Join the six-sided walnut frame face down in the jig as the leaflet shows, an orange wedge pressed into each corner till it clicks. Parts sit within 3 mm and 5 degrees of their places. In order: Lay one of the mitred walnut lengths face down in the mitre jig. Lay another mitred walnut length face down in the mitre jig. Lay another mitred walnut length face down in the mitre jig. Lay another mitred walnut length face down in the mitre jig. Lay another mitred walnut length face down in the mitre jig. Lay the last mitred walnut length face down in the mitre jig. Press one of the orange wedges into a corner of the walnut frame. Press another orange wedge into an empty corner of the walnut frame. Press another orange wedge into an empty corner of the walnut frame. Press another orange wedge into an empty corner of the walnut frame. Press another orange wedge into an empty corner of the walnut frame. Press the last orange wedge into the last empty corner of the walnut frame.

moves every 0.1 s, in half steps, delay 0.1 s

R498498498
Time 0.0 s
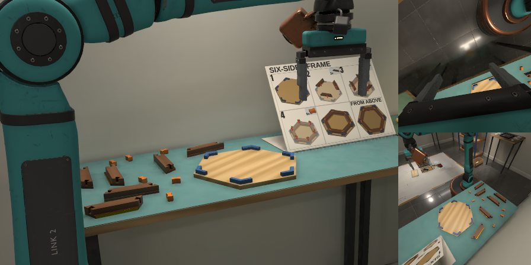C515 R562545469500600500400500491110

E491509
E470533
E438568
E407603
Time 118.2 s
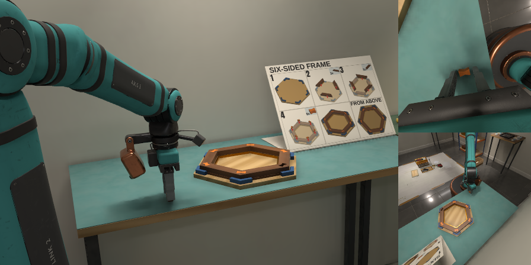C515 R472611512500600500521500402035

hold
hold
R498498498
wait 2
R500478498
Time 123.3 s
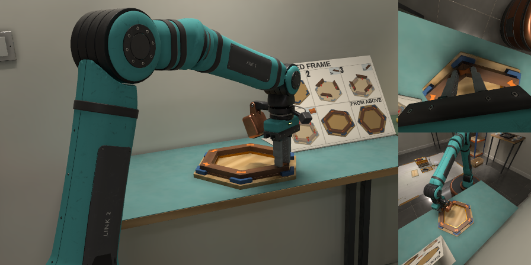C515 R549604541500600500433500426030

R497488497
R497498497
R497506497
R499512499
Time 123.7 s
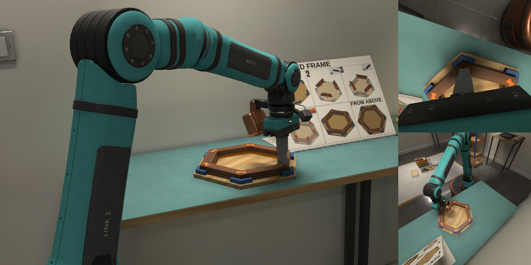C515 R549603541500600500433500426000

R499514499
R499512499
hold
hold
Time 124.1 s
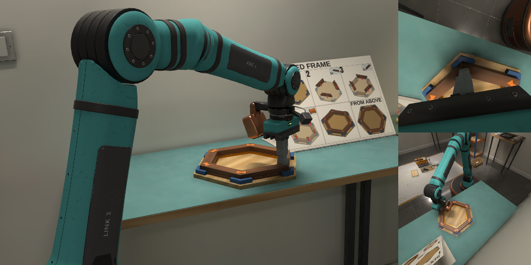C515 R549605541500600500433500426000

hold
R499484499
R497460500500500500540
R490428507500500500540
R477398516501500499540
R462384529500500500540
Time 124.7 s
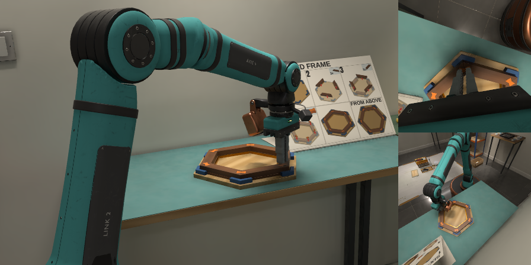C515 R549601541500600500433500426019

R450380543500500500540
R441378551500500500540
R435378556500500500531
R430382557
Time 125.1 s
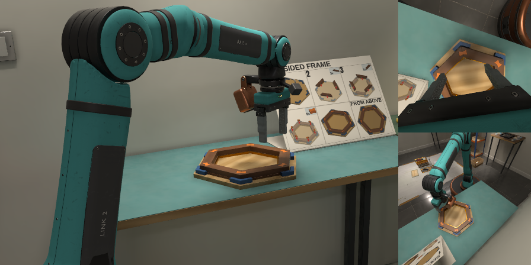C515 R543584547500600500433500426099

R430392557
R433422555
R439452549
R453478540
